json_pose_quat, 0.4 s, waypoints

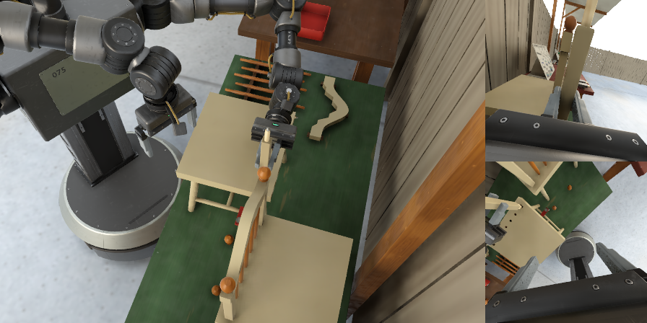R 456 31 534, 0 0 -100, 0 -100 0, 110. L 595 195 402, 53 -85 0, -85 -53 0, 21. Base. Camera 981 -229 1375, -38 34 -86, 66 75 1
{"right": {"position": [0.456, 0.031, 0.534], "rotation": [0.000, 1.000, 0.000, 0.000], "gripper": 0.110}, "left": {"position": [0.595, 0.195, 0.402], "rotation": [0.342, 0.618, -0.345, 0.619], "gripper": 0.021}, "base": [0.000, 0.000, 0.000]}

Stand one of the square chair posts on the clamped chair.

{"right": {"position": [0.456, 0.030, 0.534]}, "left": {"position": [0.595, 0.195, 0.398], "rotation": [0.348, 0.615, -0.343, 0.619], "gripper": 0.000}}
